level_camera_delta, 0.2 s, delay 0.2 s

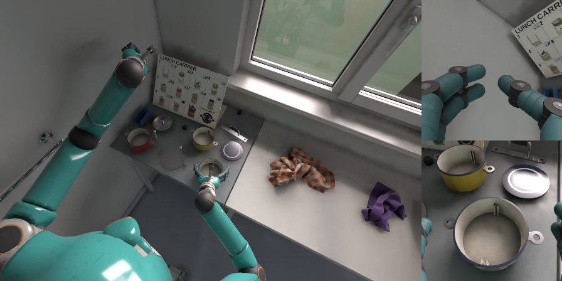R 34 873 399, 13 58 81, 99 0 -15, 126, tips 0 -74 146, 12 73 147, -12 73 147. L -245 492 659, -18 43 88, 56 79 -27, 13, tips 0 15 146, 12 -14 147, -12 -14 147. Base. Camera 997, 3 85 53, 100 -4 0

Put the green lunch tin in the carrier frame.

R490519489502518500500i500500500m500500500 L500500500500500500499t500500500i500500500m500500500 B500500500
